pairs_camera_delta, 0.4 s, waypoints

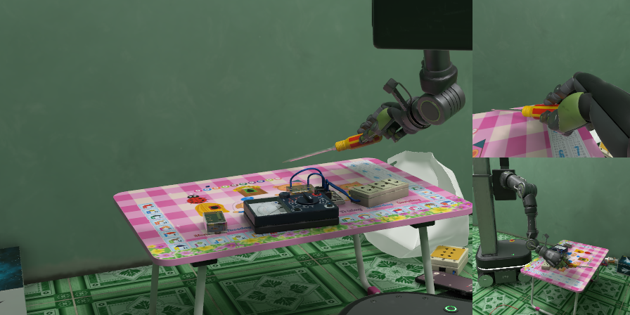R 267 -46 1623, -66 61 44, 20 -43 88, 14, tips 17 37 112, 25 64 113, 1 69 115, -12 46 59, -26 43 54. Camera 766, -5 -97 -26

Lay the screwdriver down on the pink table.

position x=+8 y=+13 z=-7 rotation rx=-0.3 ry=-3.4 rz=-0.9 grip=-13 thumb thumb_x=+6 thumb_y=+32 thumb_z=-19 index index_x=-2 index_y=-14 index_z=-4 middle middle_x=+4 middle_y=-22 middle_z=-10 ring ring_x=+0 ring_y=+0 ring_z=+1 little little_x=+0 little_y=+0 little_z=+0
